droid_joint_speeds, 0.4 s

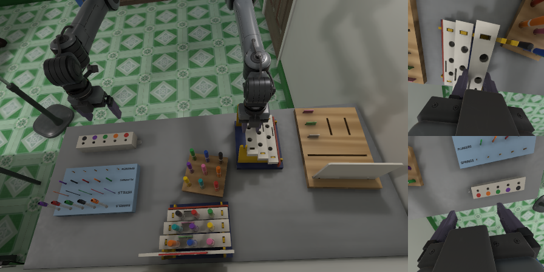R joints -30 -5 5 126 -13 -96 5, 260 -250 253, 0 0 -100, 0 -100 0, 94. L joints -22 -1 4 105 -9 -83 1, 300 260 155, 1 0 -100, -6 -100 0, 36. Torso joints 680. Base. Camera 684 143 838, -47 -7 -88, 3 99 -10

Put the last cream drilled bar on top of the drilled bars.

[0.00, 0.00, 0.00, 0.00, 0.00, 0.00, 0.00, 0.00, -0.01, 0.01, -0.01, -0.03, 0.00, 0.04, 0.00, 0.43, 0.000, 0.000, 0.000, 0.000]
